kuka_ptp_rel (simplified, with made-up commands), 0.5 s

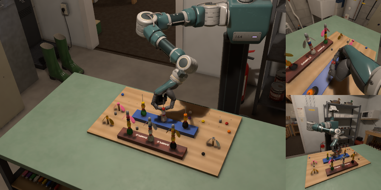R joints 103 65 -111 109 -130 88 -31, 571 -365 98, 47 5 -88, -1 -100 -6, 3, tips 18 33 107, 18 59 108, 7 43 68, -10 41 60, -21 40 55. Torso joints 622. Base. Camera 1659 -247 1054, -77 -14 -62, -13 99 -6

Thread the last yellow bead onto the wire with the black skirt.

PTP_REL {A1 -0.04, A2 2.13, A3 0.00, A4 5.51, A5 -0.95, A6 1.59, A7 1.46}
GRIP(16.7)
SET_thumb({thumb_x -0.8, thumb_y -8.1, thumb_z 0.1})
SET_index({index_x -1.0, index_y 9.4, index_z -0.9})
SET_middle({middle_x 0.0, middle_y 0.0, middle_z 3.7})
SET_ring({ring_x 0.1, ring_y -0.2, ring_z 2.3})
SET_little({little_x -0.4, little_y 0.0, little_z 2.0})
